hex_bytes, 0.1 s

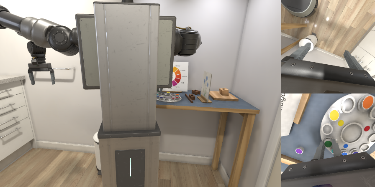R 151 311 1118, 0 100 -1, 65 -1 -76, 25. L -612 196 895, 0 100 0, -100 0 -9, 110. Base. Camera 1170, 0 28 96, 100 0 0

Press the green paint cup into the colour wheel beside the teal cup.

801805828800800800DFE800800800800800800000800800800
